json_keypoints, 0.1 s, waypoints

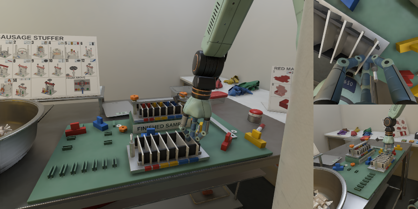R 331 -32 927, 3 9 -100, -12 -99 -9, 2, tips 0 -10 147, 6 5 145, -6 5 146. Base. Camera -62 267 1225, 86 -36 -35, -38 -92 2
{"arm": {"points": [326.8, -42.7, 1046.4, 331.9, -21.5, 927.9, 329.3, -43.1, 926.0], "thumb": [0.0, -10.2, 146.7], "index": [6.4, 5.3, 145.4], "middle": [-6.2, 5.3, 145.6]}, "base": [0.0, 0.0, 0.000]}

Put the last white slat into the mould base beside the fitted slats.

{"arm": {"points": [326.6, -42.2, 1046.6, 331.9, -20.1, 928.1, 329.1, -43.5, 926.0], "thumb": [0.0, -14.3, 145.7], "index": [11.4, 6.3, 144.4], "middle": [-10.2, 6.3, 144.6]}, "base": [0.6, 0.6, -0.001]}
